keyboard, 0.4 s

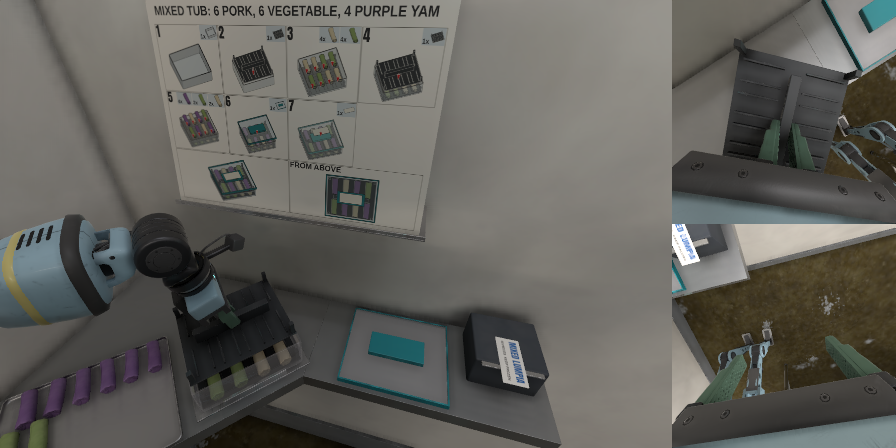R 410 366 63, 0 100 0, 97 0 -24, 110. L -197 471 374, 23 96 17, 50 3 -86, 13. Base. Head 14 35. Camera 1389, 0 57 82, 100 0 0

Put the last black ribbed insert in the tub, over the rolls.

L> d1 f5 s1 x13
